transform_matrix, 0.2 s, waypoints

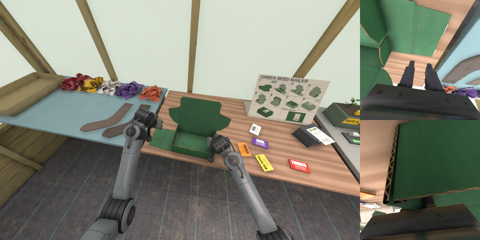R 663 -176 32, 60 -11 -80, 18 98 0, 13. L 709 164 97, 48 -9 -87, 19 98 0, 28. Base. Camera 240 4 673, 68 4 -74, 6 -100 0
right matrix: -0.783 0.179 0.596 0.663 0.143 0.984 -0.108 -0.176 -0.605 0.001 -0.796 0.032; gripper: 0.013
left matrix: -0.855 0.188 0.483 0.709 0.164 0.982 -0.090 0.164 -0.491 0.002 -0.871 0.097; gripper: 0.028
base: 0.000 0.000 0.000

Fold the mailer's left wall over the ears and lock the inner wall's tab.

right matrix: -0.785 0.180 0.593 0.662 0.143 0.984 -0.109 -0.177 -0.603 -0.001 -0.798 0.022; gripper: 0.000
left matrix: -0.873 0.179 0.453 0.718 0.160 0.984 -0.080 0.204 -0.460 0.002 -0.888 0.079; gripper: 0.000
base: 0.000 0.000 -0.001
